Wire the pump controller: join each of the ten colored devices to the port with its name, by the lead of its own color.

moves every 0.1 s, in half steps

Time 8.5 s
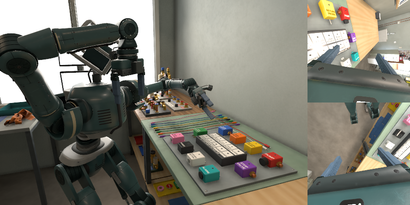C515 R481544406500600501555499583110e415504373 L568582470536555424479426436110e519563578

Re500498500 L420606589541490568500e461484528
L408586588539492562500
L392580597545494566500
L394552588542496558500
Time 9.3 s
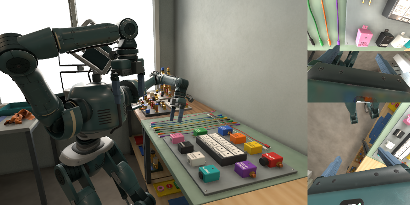C515 R481544406500600500555499583110e415504373 L527603505476592469527476407110e503553587

L432492549525504531500e486478503
L442490542521504529500e490482502
L455490534517504523500
L465490527513504517500
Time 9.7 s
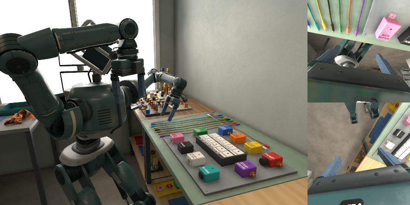C515 R481544405500600501555499583110e415504373 L515601513459589483528495404110e500549587

L477492519507502512500
L486496511504502508500
hold
L500500500502500500500
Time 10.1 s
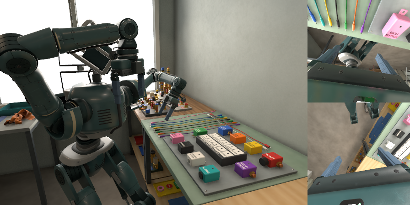C515 R481544406500600500555499583110e415504373 L512600516453587487527500404110e499548587

hold
L500500500500500500500
L500500500500500500460
L500506498500500502460
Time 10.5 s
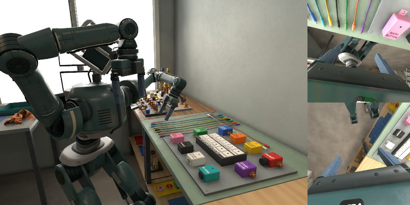C515 R481544406500600500555499583110e415504373 L512600516453587487527501404099e500548587

L500512498498500502460
L500520500498500504460
L498526500498500506460
L498530498498500508460
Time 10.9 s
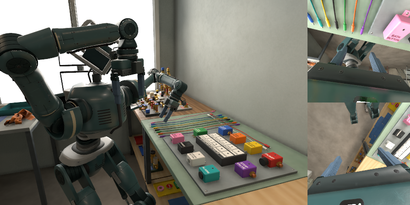C515 R481544406500600500555499583110e415504373 L512604516450586486527500404068e501549587

L500530498498500510460
L500530500498500510461
L500530500498500510500
L498528498498500510500
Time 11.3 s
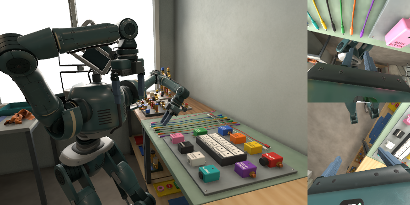C515 R481544406500600500555499583110e415504373 L511611515444581485527500404032e504551586

L498528498498500510500
L498528500498500510500
L500528500496500510500
L500528500496500510500
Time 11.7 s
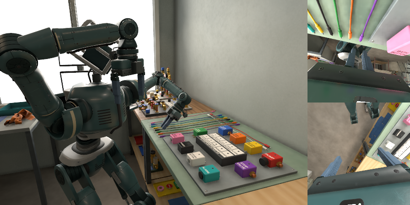C515 R481544406500600500555499583110e415504373 L511618515437575482527500404020e507553585

L500530498498500510500
L500530498500500508500
L500528500498500506500
L500528500498500504500
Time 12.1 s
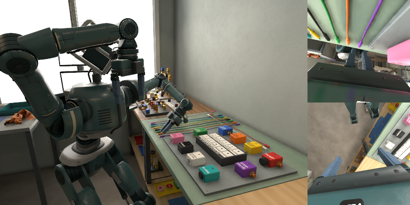C515 R481544406500600501555499583110e415504373 L511624515432571481527500404020e510556583

L500530500500500502500
L500526500
L500520500
L500514500
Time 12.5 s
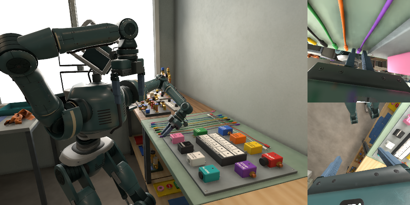C515 R481544406500600500555499583110e415504373 L511630515432571481527500404020e512559582

L500508500
L500504500
hold
hold
L500504500500500500480
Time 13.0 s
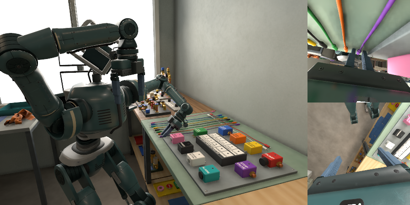C515 R481544406500600500555499583110e415504373 L511630515432570481527500404020e512559582

hold
hold
hold
hold
hold
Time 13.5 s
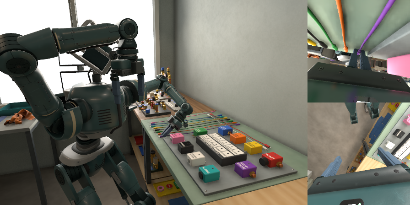C515 R481544406500600500555499583110e415504373 L511630515431570481527500404010e513559582

R498500498 L500486498
R494500496 L502462496500500498500
R488500493 L504430494496500490500
R484500491 L511408488493502478500
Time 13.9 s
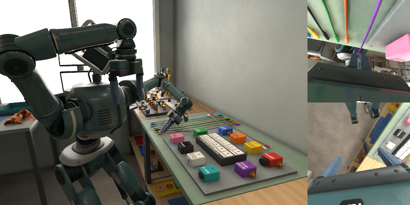C515 R480544405500600501555499583110e414504372 L512622514434573480527498404010e510556584

R481500487 L531398473490506460500
R477500485 L556398456486508445500
R475500485 L583424437487512433500
R475500485 L603454420489514427500
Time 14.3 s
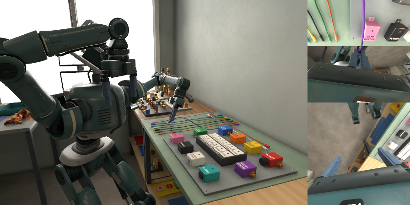C515 R474544401501600500555499583110e409506369 L527601503473593477513480403010e508555584

R475500483 L616474411493514424500
R473500483e472508491 L620484407497514420500
R473500483e472506493 L618486405503516418500e594570404
R477500485 L618486401508514416500e583558395
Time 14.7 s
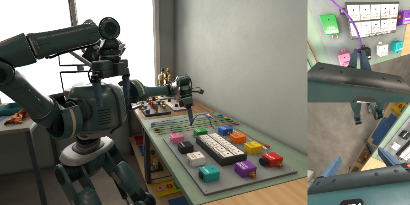C515 R468544398501600500555499583110e403508367 L553596483527593477488479403010e529571568

R481500487 L616492401511512420500
R482500489 L608500407515510429500
R488500493 L583524429512508446500
R492500496 L558548454510504464500
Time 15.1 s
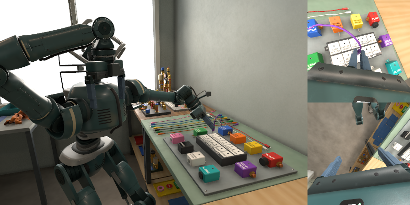C515 R465544395501600500555499583110e400510365 L573599466565574482476497403010e540580547

L531554479505502482500
L510544492
L502530500
R500500500 L502514500
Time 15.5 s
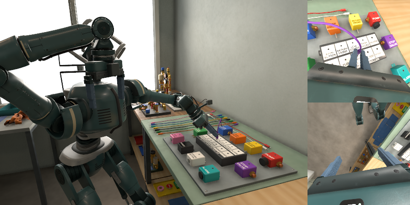C515 R464544395501600500555499583110e399510365 L576607464568571482475499403010e539584546

hold
L500502500
hold
hold
L496510498500500498500
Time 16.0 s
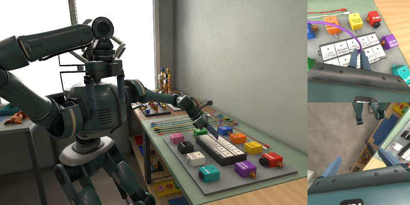C515 R464544395501600500555499583110e399510365 L576607464568571482475500403010e539584546

L492518498502500496500
L494520498
L498518498
L500518500
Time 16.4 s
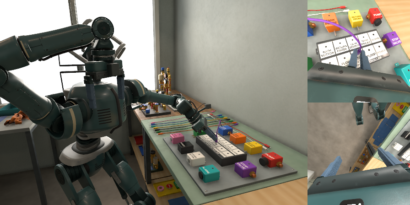C515 R464544395500600500555499583110e399510365 L575612463569570483475501403010e539586546

L500516500
L500514500
L500518500
L500524500
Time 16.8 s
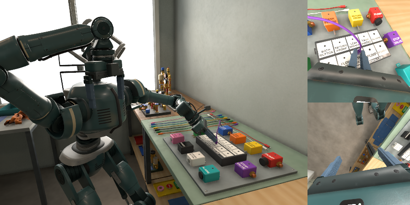C515 R464544395501600500555499583110e399510365 L575613463570569482475501403010e538587547

L500528500
L500530500
L500530500
L500532500
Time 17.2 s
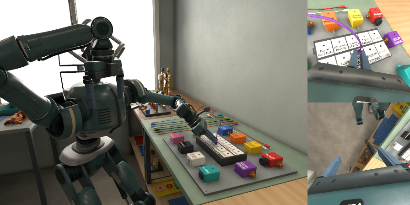C515 R464544395501600500555499583110e399510365 L575614463572567482475500403010e538588547

hold
hold
L498514500502500504500
L500500500500500502500
L500498500500500500500
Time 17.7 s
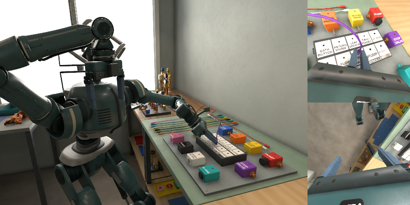C515 R465544395500600500555499583110e399511365 L575614463571568482475500403010e538588547

L500498500500500500500
hold
hold
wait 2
L498498500500500500510
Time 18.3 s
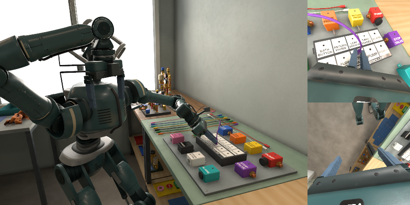C515 R465544395500600500555499583110e399510365 L575614463571568482475500403010e538588547

L498498500500500500509
hold
L500500500
L494494502
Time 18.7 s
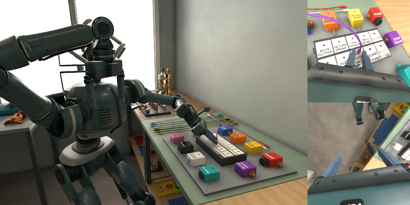C515 R464544395501600500555499583110e399510365 L575614463571568482475500403019e538588547

L484482503
L480460511496496500500
L483436525490488504500
L504430546478472509500
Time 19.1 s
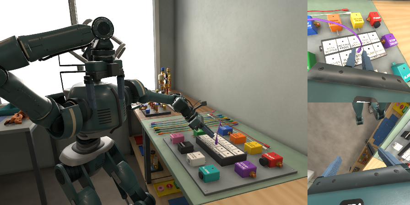C515 R464544395500600500555499583110e399510365 L571605466571568482479496402019e538585548

L539440566459450514500
L563462577447434518500
L569484577441426520500
L569496573439424517500
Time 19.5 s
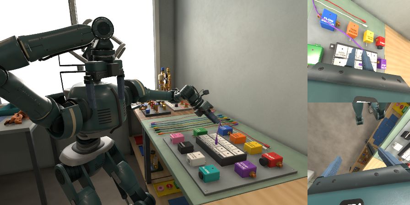C515 R464544395501600500555499583110e399510365 L583596482569571489527460412019e534580558

L567502571441422514500
L567504571441418512500
L565506567441418512500
L563506567442418510500
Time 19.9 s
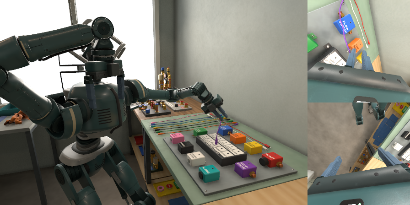C515 R464544395501600500555499583110e399510365 L597597497566575497570436468019e531580563

L561504567444418508500e498500504
L563504569444416504500
L563504569446414502500
L563506571446414502500
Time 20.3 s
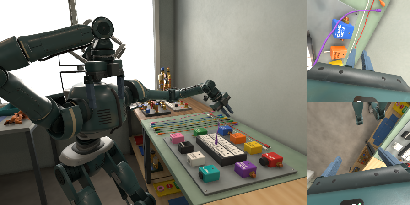C515 R464544395501600500555499583110e399511365 L610598511564577504572439534019e531581563

L563506571448416498500
L565506575450416496500
L565504579450416494500
L567504583452418492500
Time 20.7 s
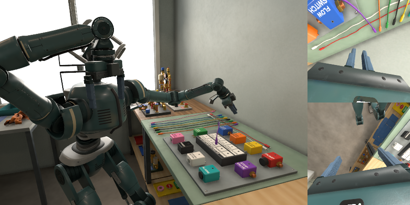C515 R464544395501600500555499583110e399511365 L626599530559580513522469593019e534584557

L570502589456418492500
L565508583464430492500
L551520570474450493500
L534530551486472493500
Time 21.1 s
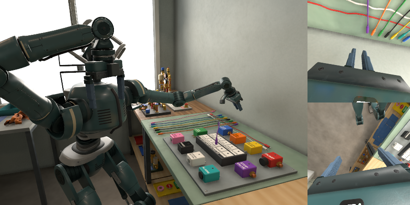C515 R465544395501600500555499583110e399511365 L638601546555582519474495596019e539582548

L515532529496490496500
L504526510
L500514504
L502504500
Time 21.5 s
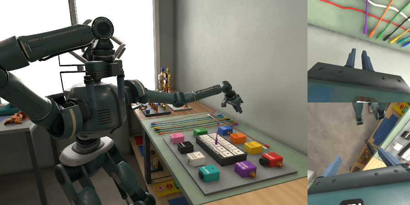C515 R464544395501600500555499583110e399511365 L641607552555581520466500594019e539583548

L500502500500500500500
hold
hold
hold
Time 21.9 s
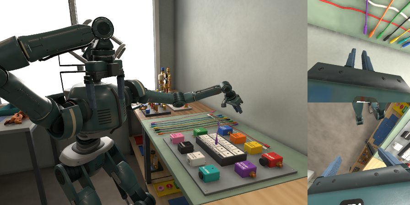C515 R464544395501600500555499583110e399511365 L641607552555581520466500594019e539583548

L498518502504498492504
L494540504507496480500
L492562506511496468500e451546558
L490570506516496463500
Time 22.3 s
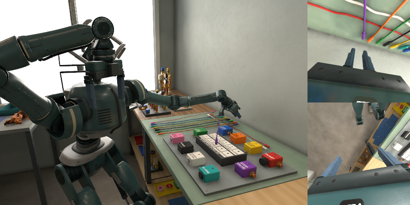C515 R464544395501600500555499583110e399511365 L640617553568569527464499593023e533590555

L492564502511498472500
L496552500505500486500
L498536500
L500524500
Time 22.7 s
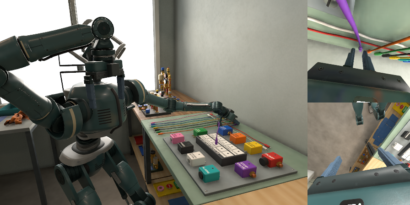C515 R465544395500600500555499583110e399511365 L639627552574560529464499593023e527596559

L500514500500498500500
L500508500
hold
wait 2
L500500500500500500477
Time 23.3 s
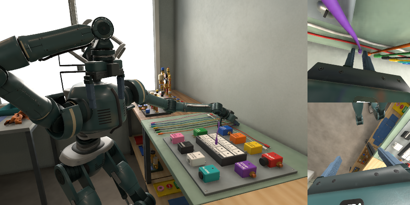C515 R464544395501600500555499583110e399511365 L639629552574560530463499593023e527597558

hold
hold
hold
hold
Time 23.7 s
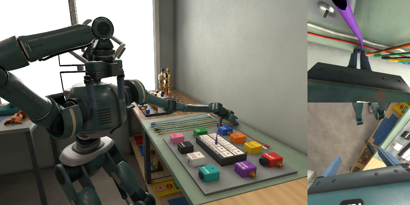C515 R464544395501600500555499583110e399511365 L639629552574560530463499593010e527597558

hold
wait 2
L497488488
L491470474502502502500
L486446455512512507500
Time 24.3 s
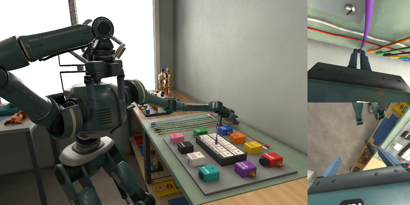C515 R465544395500600500555499583110e399511365 L638626550574561530463499593010e527596559

L481430435522526511500
L478418417535540518500
L472414403547554524500
L469426393555564526500
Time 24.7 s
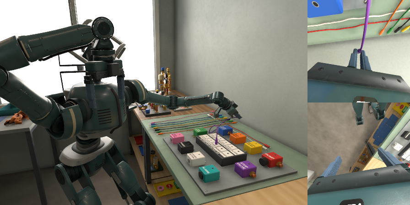C515 R464544395500600500555500583110e399511365 L632606529573564524500466594010e531590558

L465442388557568526500
L463462382559572525500
L463476380561576523500
L461486382561578521500
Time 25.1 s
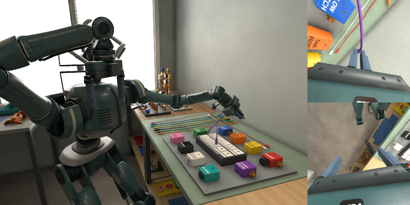C515 R464544395500600500555500583110e399511365 L624599503571568514552434554010e537586550

L461488382563580519500
L461490386561580517500
L459492386561582515500
L459492388560584511500
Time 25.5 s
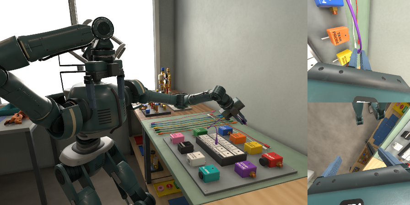C515 R464544395500600500555500583110e399511365 L615597478568573505572433481010e542583538

L459492388558584508500
L459492386558584506500
L459490386556584504500e517466435
L457488384554584502500
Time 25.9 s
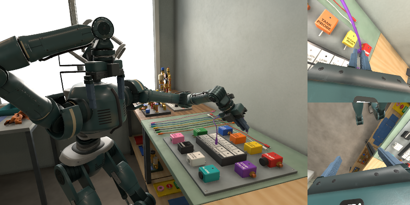C515 R464544395500600500555500583110e399511365 L607596456565576496547456424010e546578524

L457490380552584500500
L457498374548580496500
L459510378542572496500
L468534407532556495500
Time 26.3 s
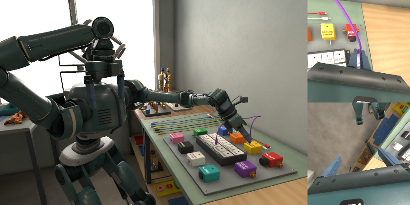C515 R464544395500600500555500583110e399511365 L598596429561578488492490401010e547572505

L480556441520538497500
L493558476508518498500
L500544494502506500500
L502524502
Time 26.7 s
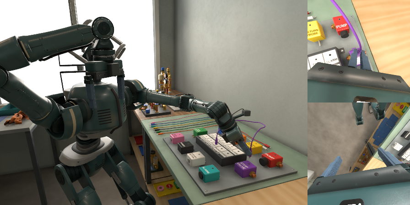C515 R464544395501600500555499583110e399511365 L595607421559579484474500403010e545576501

L502512502
hold
hold
hold
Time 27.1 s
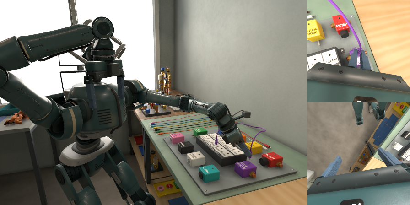C515 R464544395501600500555499583110e399511365 L595608421559579484475500403010e545576501

L500508502500498498500
L502516504
L502520502
L500520500
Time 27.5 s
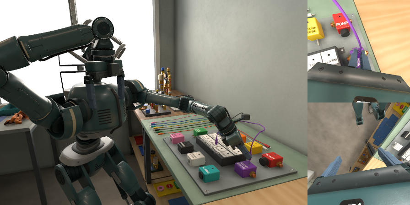C515 R464544395500600500555499583110e399511365 L595611421560578485475500403010e545578501

L500518500
L500514500
L500514500
L500516500
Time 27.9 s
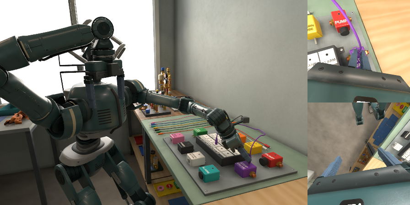C515 R464544395501600500555499583110e399511365 L595614421561578485475500403010e545579502

L500520500
L500526502
L500530502
L502534502
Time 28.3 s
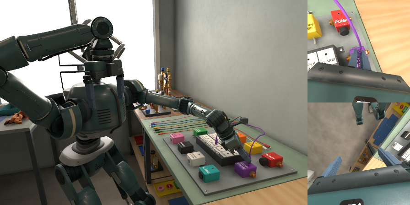C515 R464544396501600500555499583110e399511365 L595615421562577484475500403010e545580502

L502534502
hold
L500526502504500504500
hold
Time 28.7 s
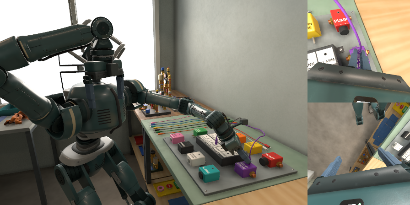C515 R464544395501600500555499583110e399511365 L595616421562577484475500403010e545581502

hold
hold
L500512502502500502500
L500500502500500500500
L500496502
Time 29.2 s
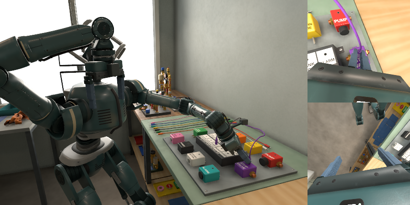C515 R465544395500600500555499583110e399511365 L595616421562577484475500403010e545581502

hold
hold
L500496500500500500510
L500496500500500500509
hold
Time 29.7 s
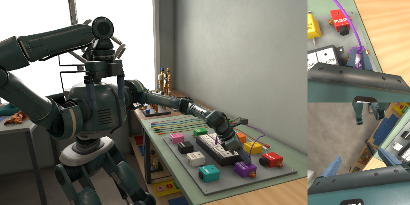C515 R464544395501600500555499583110e399511365 L595615421562577484475500403020e545580502

hold
L494494500
L484480501
L474458503
